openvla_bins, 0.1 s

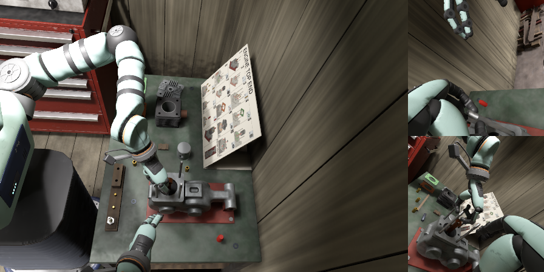R -133 239 678, -6 34 94, 37 -87 33, 81, tips 13 -10 103, 18 89 104, 3 90 105. L -132 141 813, -11 53 84, -77 -58 26, 6, tips 14 -27 90, 15 -53 92, 6 -37 57. Base. Camera 1797, 13 -51 -85

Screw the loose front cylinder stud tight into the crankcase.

128 128 128 128 128 128 255 128 128 128 128 128 128 128 128 128 128 127 128 134 105 88 10 128 126 128 129 130 128 128 128 130 128 128 128
